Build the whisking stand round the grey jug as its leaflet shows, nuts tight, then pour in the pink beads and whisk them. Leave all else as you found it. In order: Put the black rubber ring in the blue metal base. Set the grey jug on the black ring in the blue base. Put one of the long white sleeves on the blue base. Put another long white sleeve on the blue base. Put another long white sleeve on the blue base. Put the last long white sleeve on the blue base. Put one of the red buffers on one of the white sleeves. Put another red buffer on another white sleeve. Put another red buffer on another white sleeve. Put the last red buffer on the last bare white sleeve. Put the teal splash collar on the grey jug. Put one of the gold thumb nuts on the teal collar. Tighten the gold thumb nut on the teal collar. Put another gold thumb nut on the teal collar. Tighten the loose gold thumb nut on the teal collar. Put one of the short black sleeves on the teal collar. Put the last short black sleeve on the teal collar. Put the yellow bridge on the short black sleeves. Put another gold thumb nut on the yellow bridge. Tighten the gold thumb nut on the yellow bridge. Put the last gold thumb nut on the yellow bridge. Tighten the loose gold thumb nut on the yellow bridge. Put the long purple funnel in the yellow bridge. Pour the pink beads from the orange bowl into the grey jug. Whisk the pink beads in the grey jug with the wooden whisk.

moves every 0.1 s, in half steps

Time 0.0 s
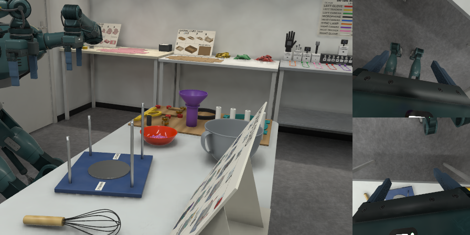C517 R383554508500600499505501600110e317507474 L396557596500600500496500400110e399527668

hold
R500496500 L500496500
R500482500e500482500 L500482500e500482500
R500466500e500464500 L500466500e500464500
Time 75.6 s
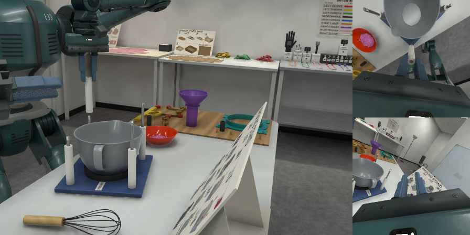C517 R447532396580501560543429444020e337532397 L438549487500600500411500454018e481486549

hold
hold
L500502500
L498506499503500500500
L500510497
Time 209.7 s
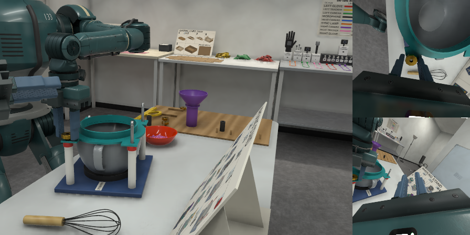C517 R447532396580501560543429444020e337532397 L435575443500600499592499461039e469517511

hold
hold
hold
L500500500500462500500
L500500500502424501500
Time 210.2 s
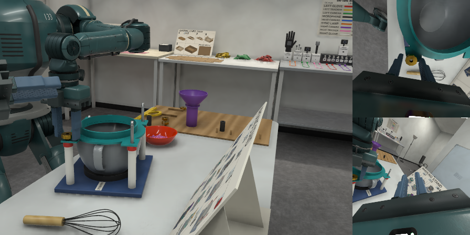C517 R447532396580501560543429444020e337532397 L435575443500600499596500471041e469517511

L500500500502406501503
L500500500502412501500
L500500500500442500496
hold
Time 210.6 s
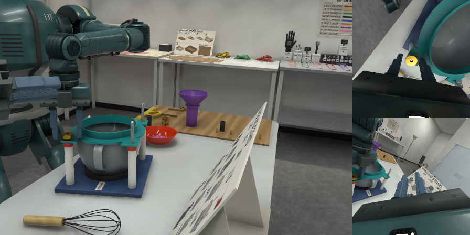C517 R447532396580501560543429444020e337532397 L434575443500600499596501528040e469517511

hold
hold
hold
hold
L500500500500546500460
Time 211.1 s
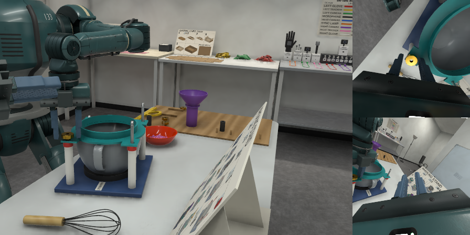C517 R447532396580501560543429444020e337532397 L435575443500600499596500527040e469517511

L500500500500592500500
L500500500498614499500
L499500502498614499500
L500500503500614500500
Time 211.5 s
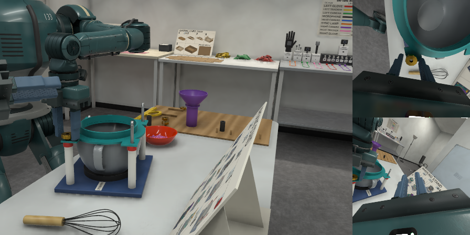C517 R447532396580501560543429444020e337532397 L434575443500600499586499448037e469517511

L500500500500614500500
L500500500498614499500
L500500500498610499500
L500500500502462501500
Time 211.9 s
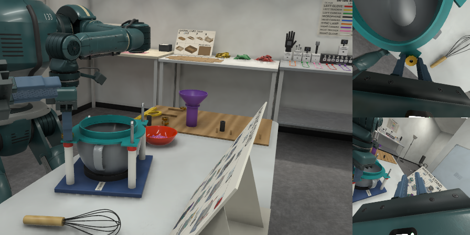C517 R447532396580501560543429444020e337532397 L435575443500600499530499405029e470518511

hold
hold
hold
hold
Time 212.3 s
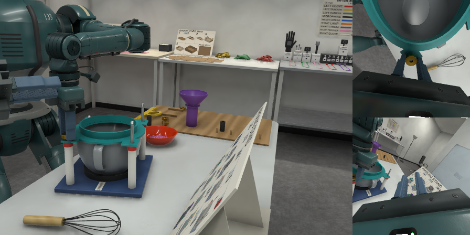C517 R447532396580501560543429444020e337532397 L435575443500600499563499422028e469517511

L500500500500514500500
L500500500500530500500
L500500500500538500500
L500500500500536500500
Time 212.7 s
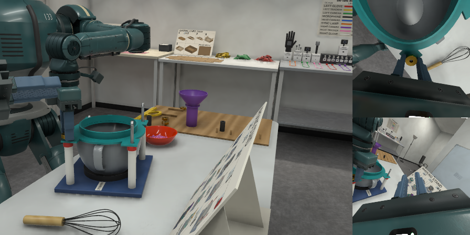C517 R447532396580501560543429444020e337532397 L435575443500600499547499412028e469518511

L500500500500528500500
L500500500500520500500
L500500500500496500500
hold
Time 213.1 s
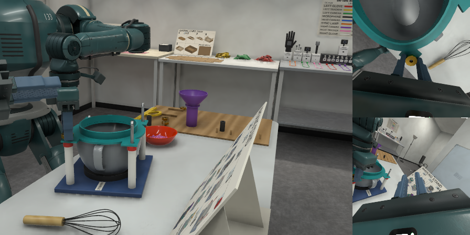C517 R447532396580501560543429444020e337532397 L435575443500600499541499409028e469518511

L500500500500492500500
hold
hold
L500500500500498500515
L500500500500498500513
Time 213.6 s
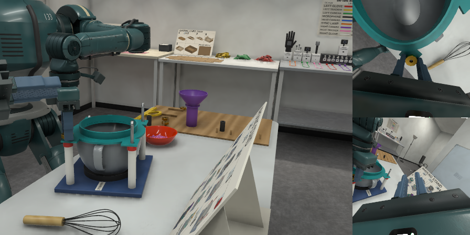C517 R447532396580501560543429444020e337532397 L435575443500600499542499409033e469518511

hold
hold
hold
hold
L500500500500460500500
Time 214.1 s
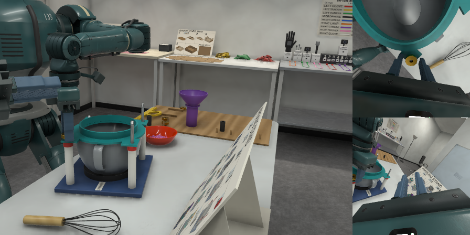C517 R447532396580501560543429444020e337532397 L435575443500600499543499410041e469518511

L500500500500420500503
L500500500500404500500
L500500500502402501500
L500500500502402501500
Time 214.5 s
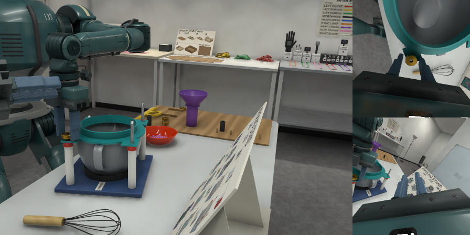C517 R447532396580501560543429444020e337532397 L435575443500600499588500453041e469517511

L498500499500402500503
L500500500500402500496
L500500500500408500500
L500500500500442500500
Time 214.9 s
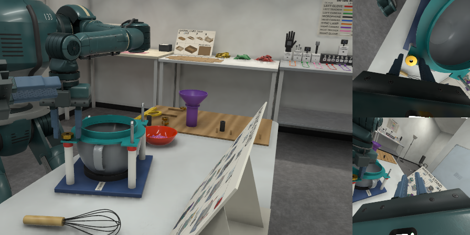C517 R447532396580501560543429444020e337532397 L435575443500600499599500513040e469517511

L500500500500478500500
hold
hold
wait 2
L500500500500500500460
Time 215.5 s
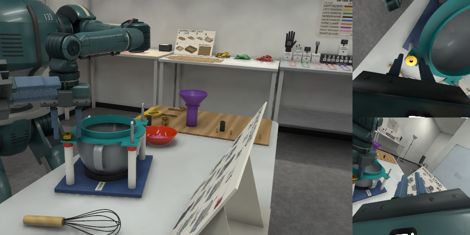C517 R447532396580501560543429444020e337532397 L435575443500600499595500530040e469517511

hold
hold
hold
hold
hold
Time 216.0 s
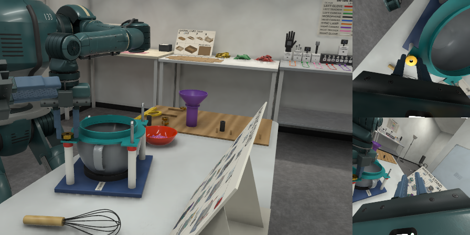C517 R447532396580501560543429444020e337532397 L435575443500600499595500530028e469517511

L500500500500508500500
L500500500500522500500
L500500500500534500500
L500500500500540500500
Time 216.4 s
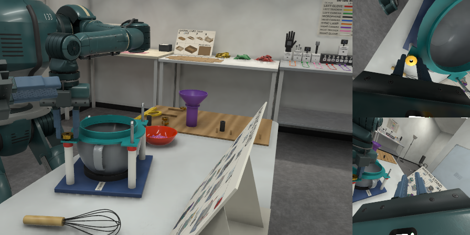C517 R447532396580501560543429444020e337532397 L435575443500600499599500515029e469517511

L500500500500540500500
L500500500500538500500
L500500500500538500500
L500500500500538500500
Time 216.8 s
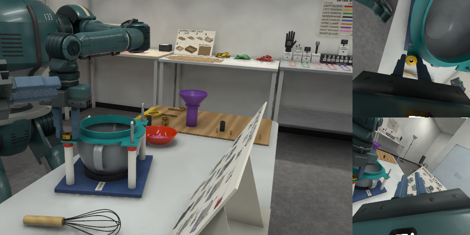C517 R447532396580501560543429444020e337532397 L435575443500600499600500492028e469517511

L500500500500540500500
L500500500500540500500
L500500500500540500500
L500500500498538499500
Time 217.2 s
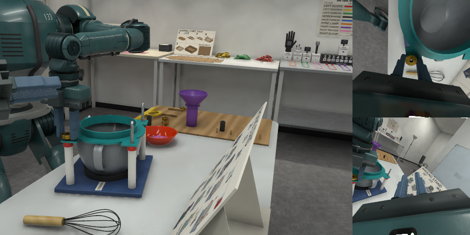C517 R447532396580501560543429444020e337532397 L435575443500600499593500463029e469517511

L500500500498530499500
L500500500500516500500
hold
hold
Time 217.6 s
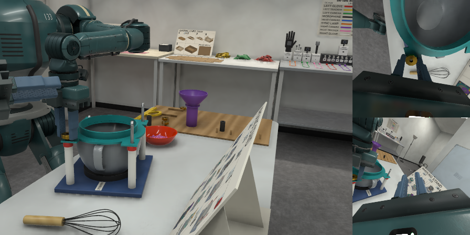C517 R447532396580501560543429444020e337532397 L435575443500600499589500454028e469517511

L500500500500502500514
L500500500499502502513
hold
L500500500500500500500
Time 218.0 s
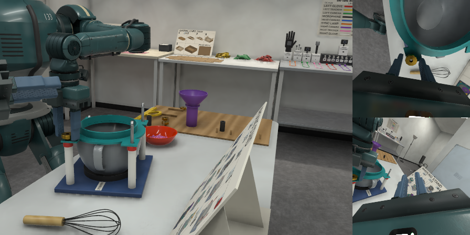C517 R447532396580501560543429444020e337532397 L435575443499600498589500454041e470518511

L500500500
hold
hold
L502480501
L502456504500500500504
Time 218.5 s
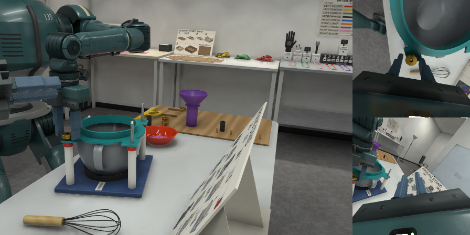C517 R447532396580501560543429444020e337532397 L435574443500600499589500454041e469517511

L507432518503500500500
L514420538504502498500
L529428569507502498500
L542446598508502496500
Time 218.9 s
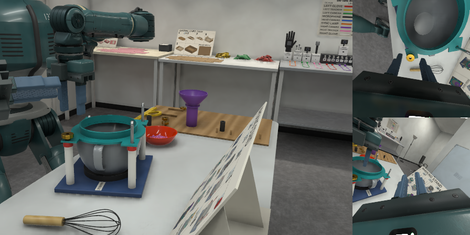C517 R447532396580500560543429444020e337532397 L438559451501600501588500453045e474509517

L550468620508502496500
L552484628511502496500
L552498628511502496503
L552508628511502496500
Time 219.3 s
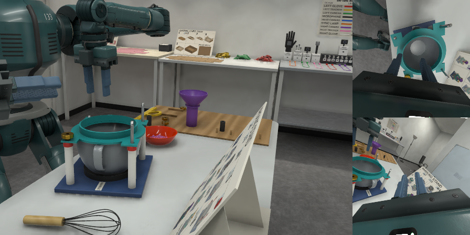C517 R447532396580500560543429444020e337532397 L449555476504600507587499452048e485506538

L552516631512502494494e527498617
L552520631514502495500e515484621
L552524628514502495500e505490621
L552528628514502495500
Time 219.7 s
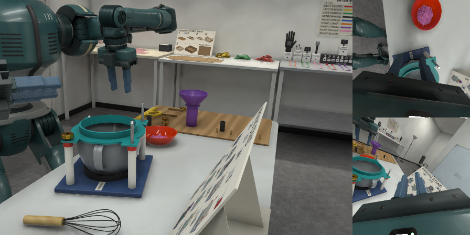C517 R447532396580500560543429444020e337532397 L461558503509599514587500450042e489505564

L551532625512502494500
L552536624512504494500
L552542624512504494500
L551544623512502494500
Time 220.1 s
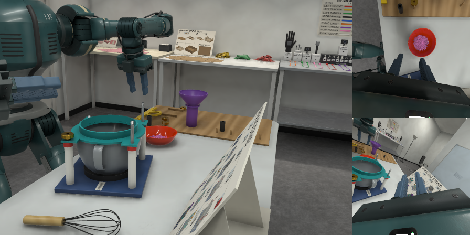C517 R447532396580501560543429444020e337532397 L472565529513597522586500448042e485511590

L549550621511502496500
L548554616511502496500
L548562613509502494500
L547570607509502494500
